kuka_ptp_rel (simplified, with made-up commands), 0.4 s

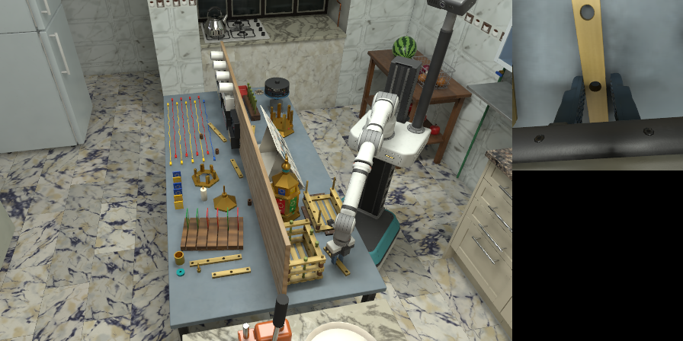R joints -12 80 42 0 58 -52, 776 153 13, -1 0 -100, -89 45 1, 27. Torso joints 600. Base. Camera 1823 480 1369, -62 -45 -64, -58 81 0

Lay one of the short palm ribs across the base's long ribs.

PTP_REL {A1 0.01, A2 -0.73, A3 0.59, A4 0.00, A5 0.12, A6 -0.01}
GRIP(13.6)
